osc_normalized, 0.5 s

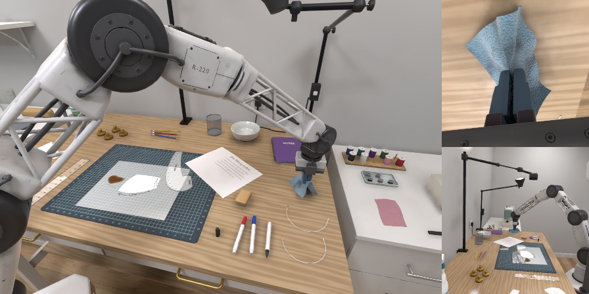R 970 -29 51, 0 0 -100, 74 -68 0, 2. Camera 384 -425 624, 41 73 -55, 86 -51 -3

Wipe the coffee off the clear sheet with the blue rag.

[-0.482, 0.349, 0.364, 0.000, 0.000, 0.000, 0.91]
